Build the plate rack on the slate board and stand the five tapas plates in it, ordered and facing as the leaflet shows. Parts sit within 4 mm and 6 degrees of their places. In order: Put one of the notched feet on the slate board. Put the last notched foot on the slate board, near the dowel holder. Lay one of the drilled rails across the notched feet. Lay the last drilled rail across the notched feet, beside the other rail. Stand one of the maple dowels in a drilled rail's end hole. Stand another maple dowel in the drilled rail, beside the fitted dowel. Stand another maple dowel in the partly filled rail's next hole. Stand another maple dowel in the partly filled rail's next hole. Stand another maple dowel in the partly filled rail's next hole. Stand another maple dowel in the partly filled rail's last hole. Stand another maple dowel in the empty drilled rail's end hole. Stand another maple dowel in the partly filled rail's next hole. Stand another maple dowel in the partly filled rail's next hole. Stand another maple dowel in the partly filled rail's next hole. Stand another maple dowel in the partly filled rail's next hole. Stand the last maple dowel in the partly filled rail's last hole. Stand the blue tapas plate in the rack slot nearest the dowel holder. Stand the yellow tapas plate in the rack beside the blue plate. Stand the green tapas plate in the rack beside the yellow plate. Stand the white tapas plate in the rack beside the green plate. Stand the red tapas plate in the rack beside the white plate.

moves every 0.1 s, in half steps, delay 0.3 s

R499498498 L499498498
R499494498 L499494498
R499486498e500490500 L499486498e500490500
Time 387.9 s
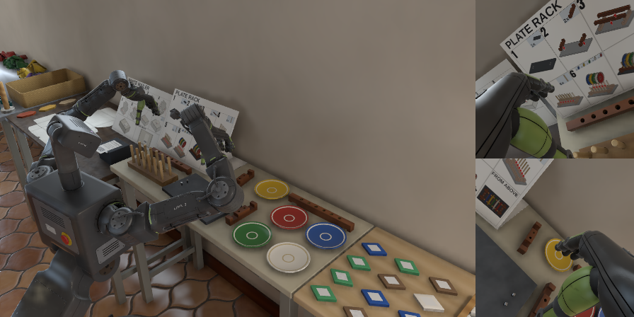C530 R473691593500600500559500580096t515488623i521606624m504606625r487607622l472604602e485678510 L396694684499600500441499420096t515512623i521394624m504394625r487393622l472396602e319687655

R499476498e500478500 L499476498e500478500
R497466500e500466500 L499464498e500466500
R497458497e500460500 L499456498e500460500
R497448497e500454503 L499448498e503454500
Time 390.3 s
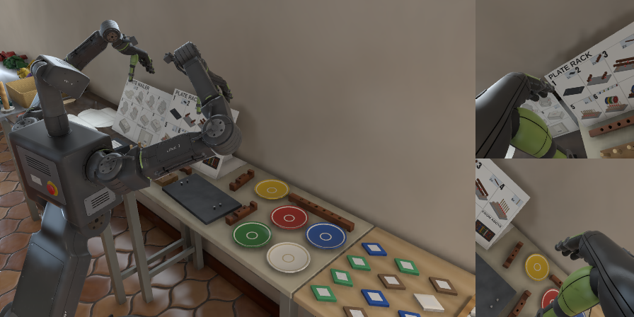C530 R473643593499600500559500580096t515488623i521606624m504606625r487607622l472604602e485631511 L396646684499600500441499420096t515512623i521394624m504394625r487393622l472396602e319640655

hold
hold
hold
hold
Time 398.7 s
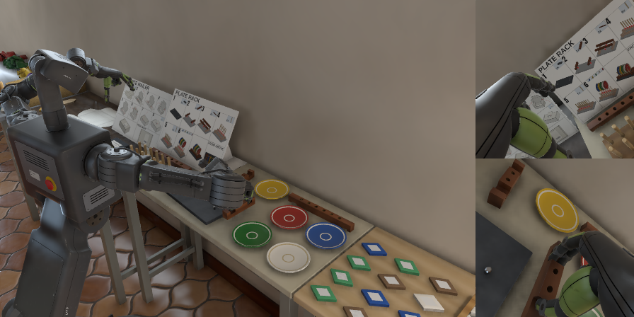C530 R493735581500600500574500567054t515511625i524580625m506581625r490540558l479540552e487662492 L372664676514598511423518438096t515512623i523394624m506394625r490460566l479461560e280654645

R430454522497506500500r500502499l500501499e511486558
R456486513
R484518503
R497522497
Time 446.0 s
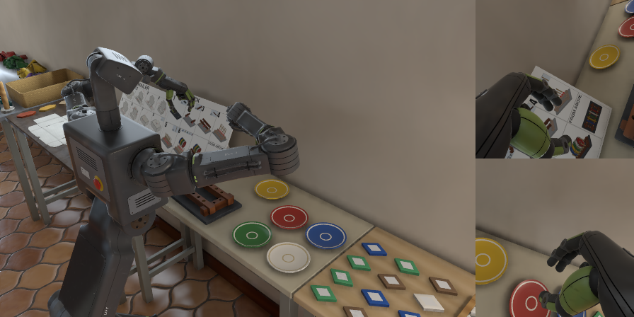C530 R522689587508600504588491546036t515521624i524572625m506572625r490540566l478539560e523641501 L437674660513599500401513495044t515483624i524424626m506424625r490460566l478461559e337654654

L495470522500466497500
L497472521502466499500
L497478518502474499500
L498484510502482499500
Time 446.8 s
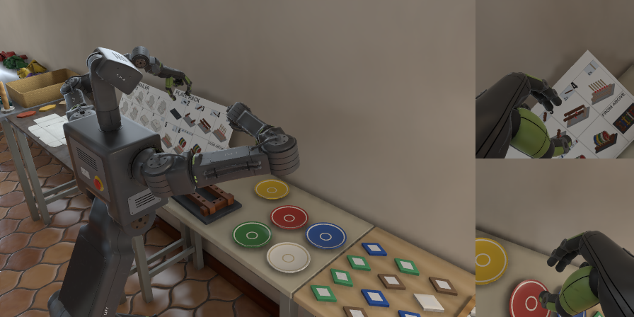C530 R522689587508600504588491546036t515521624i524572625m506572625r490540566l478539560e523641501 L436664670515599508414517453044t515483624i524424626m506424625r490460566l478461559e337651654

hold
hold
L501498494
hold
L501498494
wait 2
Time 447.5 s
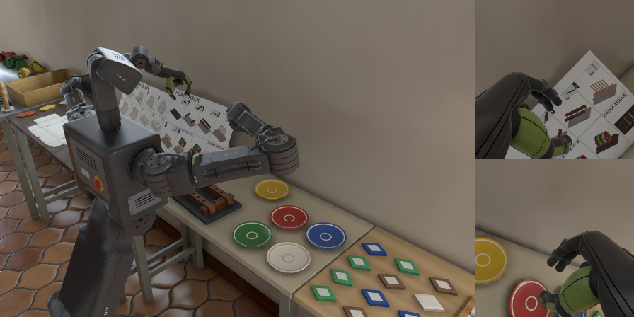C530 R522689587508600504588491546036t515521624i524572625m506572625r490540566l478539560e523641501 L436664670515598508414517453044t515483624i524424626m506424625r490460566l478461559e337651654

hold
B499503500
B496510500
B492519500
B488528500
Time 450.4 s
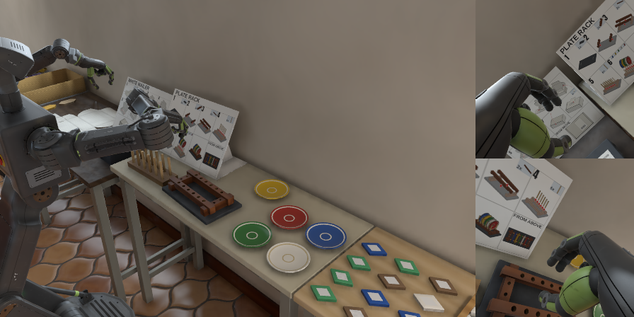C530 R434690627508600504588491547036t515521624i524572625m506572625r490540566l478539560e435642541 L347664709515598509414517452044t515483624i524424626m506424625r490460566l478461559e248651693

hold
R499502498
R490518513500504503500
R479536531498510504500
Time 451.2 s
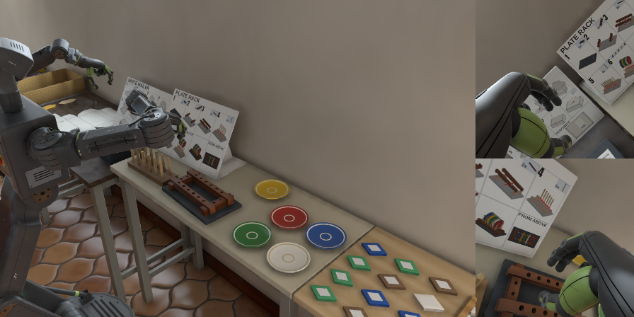C530 R431694631506600503590493544036t515521624i524572625m506572625r490540566l478539560e435643547 L346664709515598509414517452044t515483624i524424626m506424625r490460566l478461559e248651693

R467556545498514504500
R479538531500510503500
R489518515
R496504501
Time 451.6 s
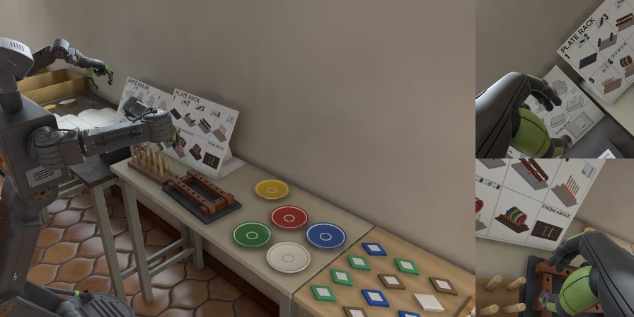C530 R422709645501600500595499532036t515521624i524573625m506572625r490540566l478539560e431650568 L346664709515598508414517452044t515483624i524424626m506424625r490460566l478461559e248651693

hold
hold
R505514496t500505500i500495500m500496500
R509532492501500502500
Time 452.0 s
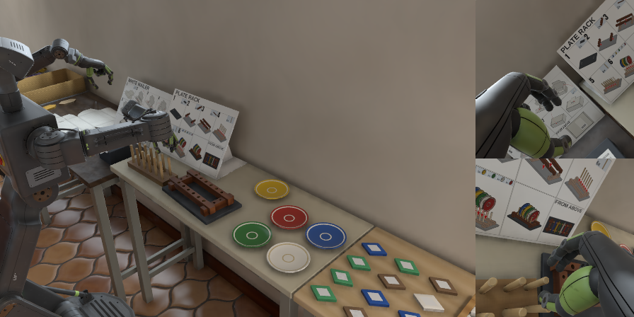C530 R419715649500600500596500527036t515521624i524572625m506572625r490540566l478539560e429653574 L346664709515598508414517452044t515483624i524424626m506424625r490460566l478461559e248651693

R508536491t500505500i500495500m500496500
R505530493t500504500i500495500m500496500
R502528496t500504500i500495500m500496500
R500522497500500500500t500504500i500495500m500496500
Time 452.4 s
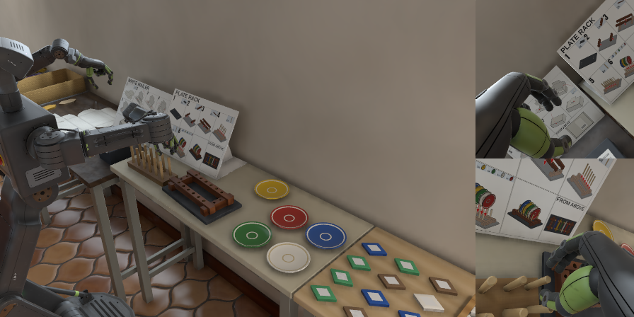C530 R419718649500600500596500527029t515525624i524569625m506569625r490540566l478539560e429655573 L346664709515598508414517452044t515483624i524424626m506424625r490460566l478461559e248651693

R499512498t500504500i500495500m500496500
Rt500504500i500495500m500496500
Rt500504500i500495500m500496500
Rt500504500i500494500m500496500
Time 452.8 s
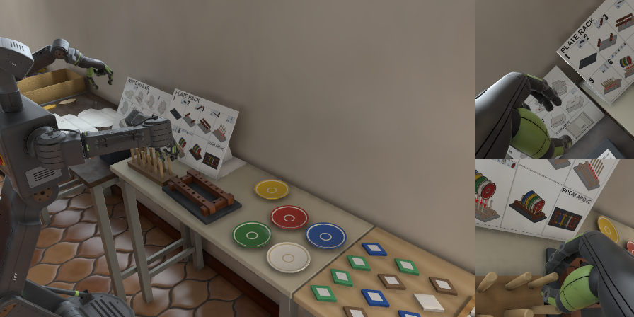C530 R420725648500600500596500527019t515530624i524563625m506565625r490540566l478539560e429658573 L346664709515598508414517452044t515483624i524424626m506424625r490460566l478461559e248651693

Rt500504500i500494500m500496500
Rt500504500i500494500m500496500
Rt500501500m500496500
Rt500504498i499498498m500499499r500500499l500500499
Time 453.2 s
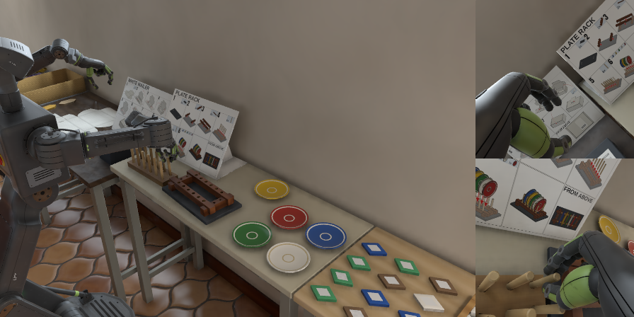C530 R420726648500600500596500527009t515534624i524557626m506560625r490540566l478539560e429659573 L346664709515598508414517452044t515483624i524424626m506424625r490460566l478461559e248651693

Rt500510497i499497498m500497498r500500497l501500497
Rt501511496
R500496497t500505499i500499500m500498499r500500497l501500497
Rt500503499m500498499r500500497l500500498
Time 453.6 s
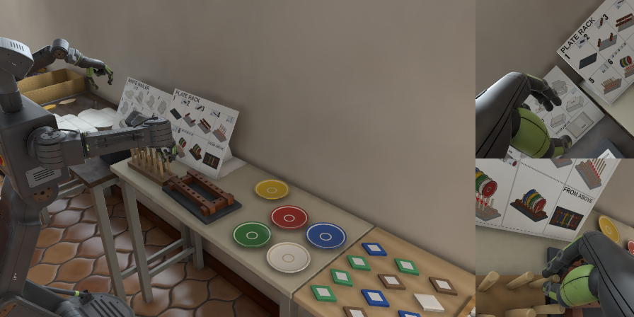C530 R420725648500600500596500527004t515535625i524552626m506557625r490540566l478539560e429659573 L346664709515598508414517452044t515483624i524424626m506424625r490460566l478461559e248651693

R500494497t500502499l500500498
R499476496r500501498l500501498
R501454494
R511436488500498500500
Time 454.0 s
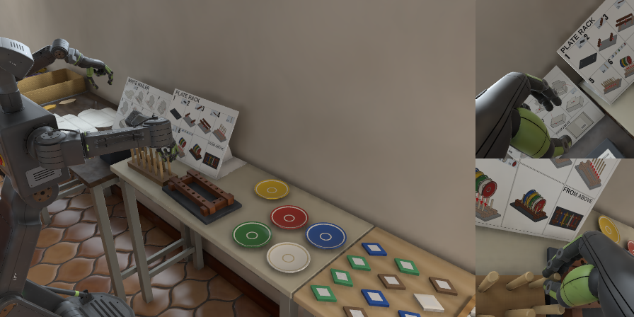C530 R420725648500600500596500527003t516537624i524552625m506558625r490540562l479539556e429659573 L346664709515598508414517452044t515483624i524424626m506424625r490460566l478461559e248651693

R525424480502494499500
R541422468502490499500
R555428457503488500500
R565442447501486502500
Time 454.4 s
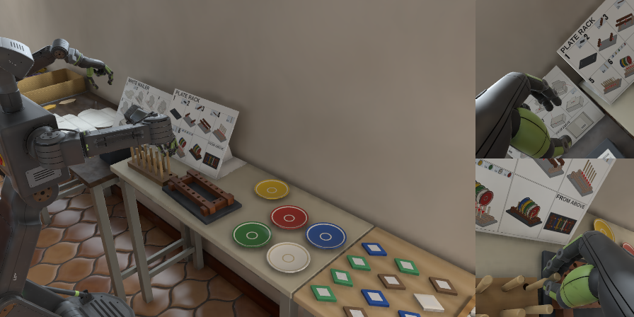C530 R420719648500600500596500528003t516537624i524552625m506558625r491541560l479540554e430654571 L346664709515598508414517452044t515483624i524424626m506424625r490460566l478461559e248651693

R571454441500484500500
R576470438500482500500
R576484435500482500500
R576498432500484500500
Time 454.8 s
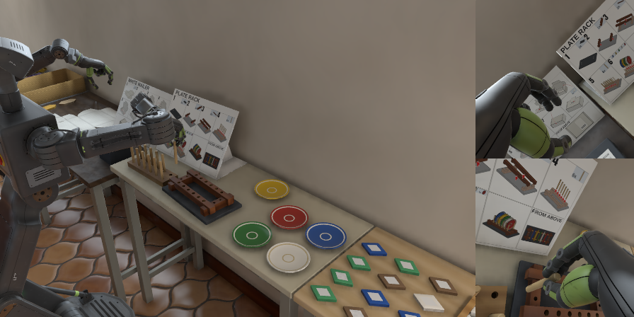C530 R432702639500600502593500536003t516537624i524552625m506558625r491541560l479540554e434647556 L346664709515598508414518452044t515483624i524424626m506424625r490460566l478461559e248651693

R576506432500484500500
R576514432500484500500
R575520433500484500500
R576522435499484498500m500497498
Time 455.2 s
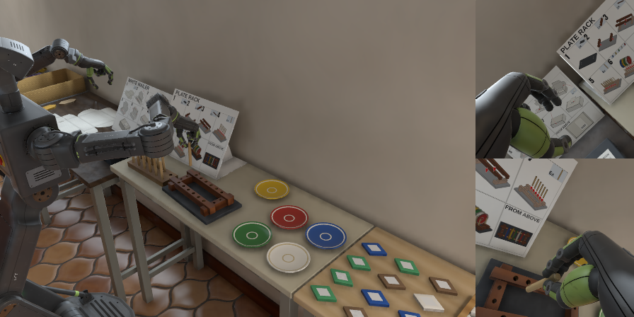C530 R449698625500600501588500548003t516537624i524552625m506558625r491541560l479540554e435647535 L346664709515598508414517452044t515483624i524424626m506424625r490460566l478461559e248651693

R573524437499484498500
R556528451500488500500e489506465
R537528467502492499500
R517516483
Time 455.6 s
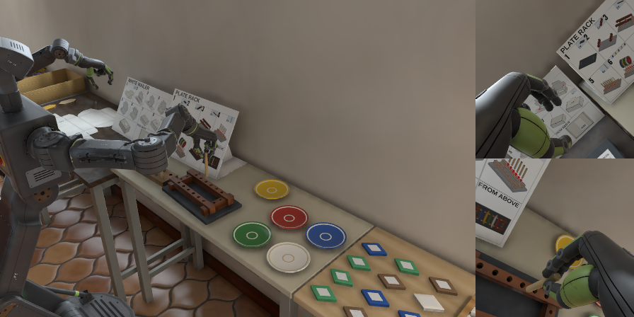C530 R463702612499600501582500557003t516537624i524552625m506558625r491541560l479540554e433651520 L346664709515598508414517452044t515483624i524424626m506424625r490460566l478461559e248651693

R503504495
hold
hold
hold
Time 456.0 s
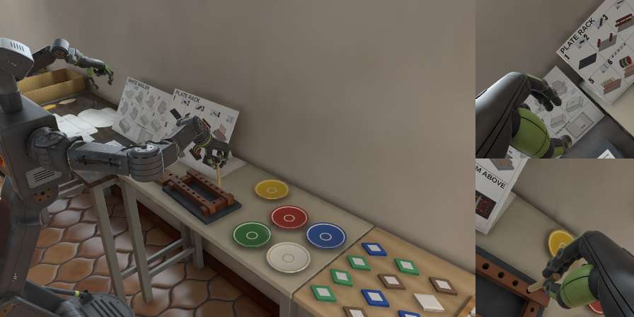C530 R475708603500600500577500564003t516537624i524552625m506558624r491541560l479540554e431653514 L347664709515598508414517452044t515483624i524424626m506424625r490460566l478461559e248651693

hold
R497498500
R496498501
hold
hold
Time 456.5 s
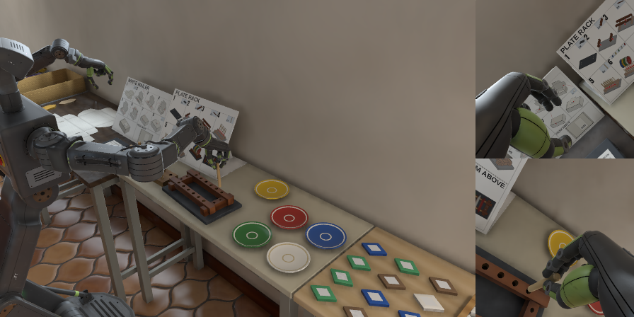C530 R475708603500600500577500564003t516537624i524552625m506558624r491541560l479540554e431653514 L347664709515598508414517452044t515483624i524424626m506424625r490460566l478461559e248651693

hold
R505508493
R512518490503500500500
R511520491
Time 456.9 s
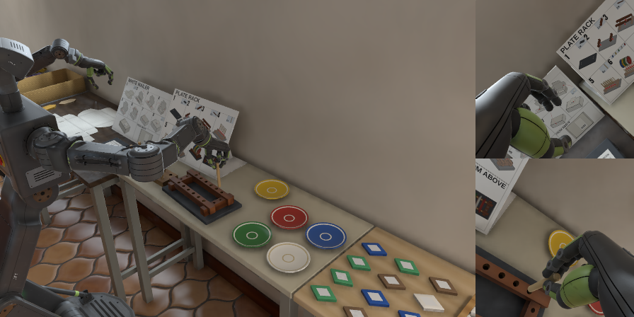C530 R474708603500600500577500564003t516537624i524552625m506558624r491541560l479540554e431653514 L347664709515598508414517452044t515483624i524424626m506424625r490460566l478461559e248651693

R502516496
R499514498
R497514500
R497516500
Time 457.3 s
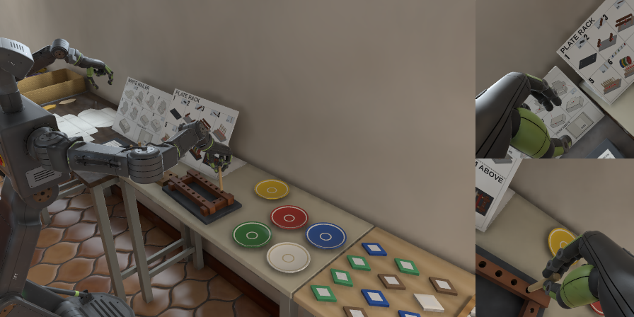C530 R476712602500600502577499564003t516537624i524552625m506558624r491541560l479540554e431654514 L347664709515598508414517452044t515483624i524424626m506424625r490460566l478461559e248651693

R499518498
R499518498
R499516498
R497508500
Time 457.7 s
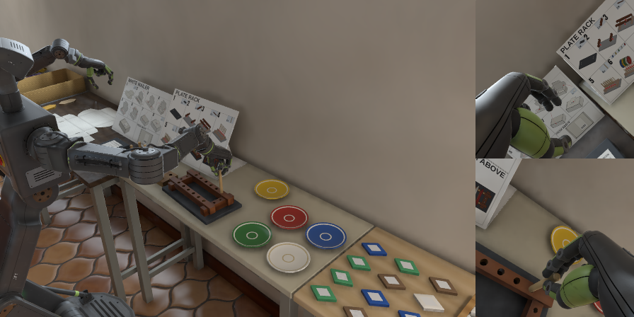C530 R476716602500600502577499564003t516537624i524552625m506558624r491541560l479540554e431655514 L346664709515598508414517452044t515483624i524424626m506424625r490460566l478461559e248651693

hold
hold
hold
Rt500502500m500499500
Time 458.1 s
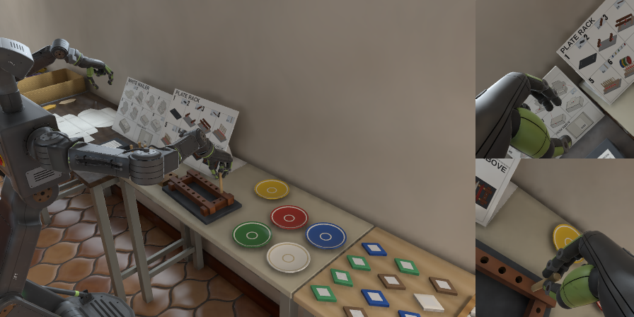C530 R476719602500600502577499564003t516537624i524552625m506558624r491541560l479540554e431656514 L347664709515598508414517452044t515483624i524424626m506424625r490460566l478461559e248651693

R499498498t500501500i500501500m500500501
Rt500498500i500502500m500502500
Rt500496500i500505500m500504500
Rt500488500i500516500m500511500r500500501l500500501
R499494498t500486500i500520500m500515500r500500502l500500502
R499478498t500490500i500514500m500509500r499500503
R494460499r499500503l500500502
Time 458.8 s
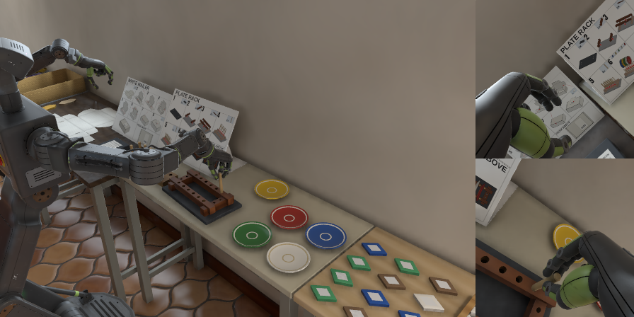C530 R476719602500600501577499564007t516535624i524554625m506560624r491541560l479540554e431656514 L347664709515598508414517452044t515483624i524424626m506424625r490460566l478461559e248651693

R476450512m500500501
R455452524r500500502l500500502
R432460538r500500502
R420474545498500501500
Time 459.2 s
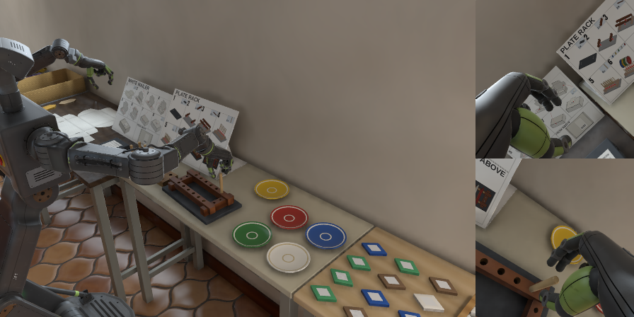C530 R476715602500600502577499564035t515522624i524572625m506572625r490541563l478540556e431655514 L347664709515598508414517452044t515483624i524424626m506424625r490460566l478461559e248651693

R414482550r500499501l500499501e512486542
R413488548
R413494548
R413498548l501500501
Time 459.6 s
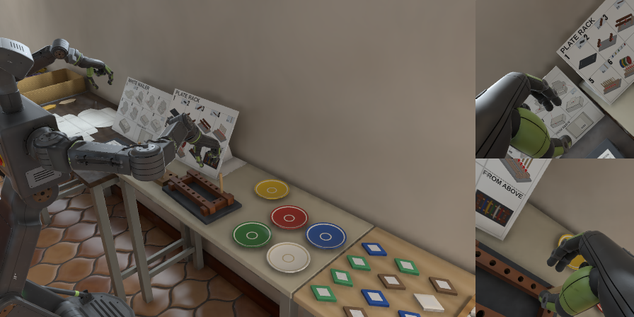C530 R465707608500600502577499564036t515522624i524572625m506573626r490541565l478540558e432653517 L346664709515598509414517452044t515483624i524424626m506424625r490460566l478461559e248651693

R413506548497498500500
R413512548
R414518547
R416522546
